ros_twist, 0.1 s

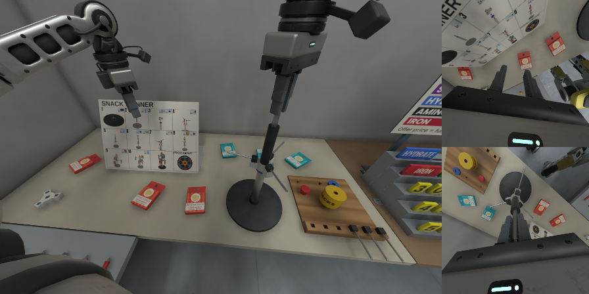R 426 14 376, 0 0 -100, -89 46 0, 12. L 419 420 302, 0 0 -100, -50 -87 0, 36. Base. Head 20 40. Camera 120 29 506, 72 26 -64, 34 -94 0

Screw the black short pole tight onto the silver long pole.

right_twist: {linear: {x: 0.000, y: 0.000, z: 0.000}, angular: {x: 0.00, y: 0.00, z: -0.04}}
right_gripper: {position: 0.023}
left_twist: {linear: {x: 0.000, y: 0.000, z: 0.000}, angular: {x: 0.00, y: 0.00, z: 0.00}}
left_gripper: {position: 0.036}
cmd_vel: {linear: {x: 0.000, y: 0.000}, angular: {z: 0.00}}
head: {pan: 0.00, tilt: 0.00}
